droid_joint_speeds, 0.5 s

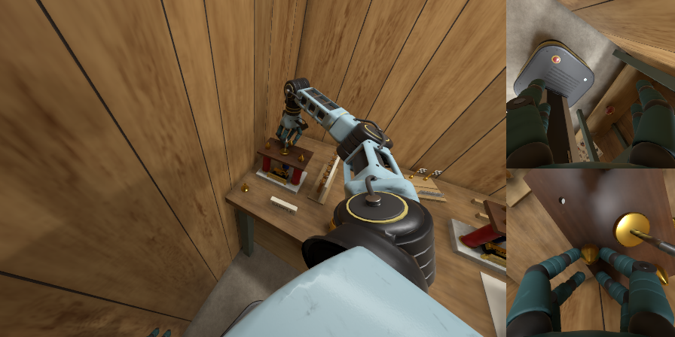R joints 57 69 -42 62 -108 99 92, 467 -580 933, 0 0 -100, 25 97 0, 22, tips 18 -20 131, 19 19 131, -19 15 131, -19 -16 131. L joints -42 12 0 132 -150 81 -40, 239 171 709, 11 -37 -92, 67 -65 34, 112, tips 19 66 131, 19 -66 131, -19 -66 131, -19 66 131. Torso joints 672. Base. Head -42 45. Camera 112 -56 1375, 53 -47 -71, -67 -74 0

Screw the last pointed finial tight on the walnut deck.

[-0.03, 0.01, 0.04, -0.03, -0.01, 0.01, 0.72, 0.97, 0.000, 0.030, -0.012, 0.000, -0.047, -0.021, 0.000, -0.039, -0.021, 0.000, 0.038, -0.020, 0.00, 0.00, 0.00, 0.00, 0.00, 0.00, 0.00, 0.00, 0.000, 0.000, 0.000, 0.000, 0.000, 0.000, 0.000, 0.000, 0.000, 0.000, 0.000, 0.000, 0.000, 0.000, 0.000, 0.000, 0.00, 0.00]
